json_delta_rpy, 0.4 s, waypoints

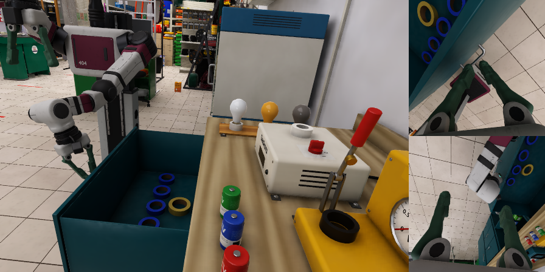R 537 48 497, 5 3 -100, 6 100 3, 100. L 538 161 170, -8 31 -95, 84 -48 -23, 12. Camera 1170 534 594, -92 -3 -39, -6 100 7

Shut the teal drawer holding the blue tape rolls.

{"right": {"position": {"x": 0.0, "y": 0.6, "z": -0.1}, "rotation": {"roll": 0.0, "pitch": 0.0, "yaw": 0.6}}, "left": {"position": {"x": -0.6, "y": 8.1, "z": -0.3}}}
